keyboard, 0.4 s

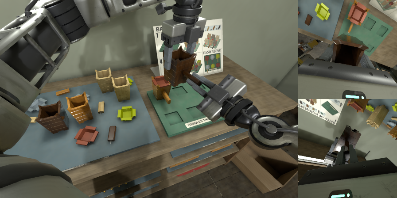R 131 244 325, -51 1 86, -65 65 -40, 13. L 93 224 392, 0 100 0, 87 0 50, 71. Base. Head 26 45. Camera 1339, 0 71 71, 100 0 0

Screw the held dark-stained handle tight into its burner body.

R> k13 j21 x13 L> x10
